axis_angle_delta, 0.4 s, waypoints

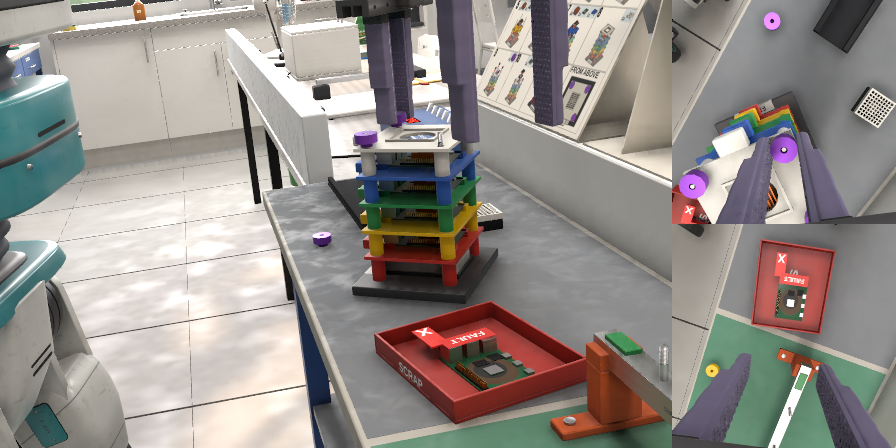R 601 -265 248, 0 0 -100, 91 42 0, 64. L 520 100 194, 0 0 -100, 60 80 0, 24. Base. Camera 510 -901 379, -7 95 -30, 99 4 -11

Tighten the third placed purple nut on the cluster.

right position: 0.0 0.0 0.0
left position: 0.1 -0.1 0.0; rotation: 0.00 0.00 -1.00 54.6; gripper: 2.1
base: 0.0 0.0 0.0
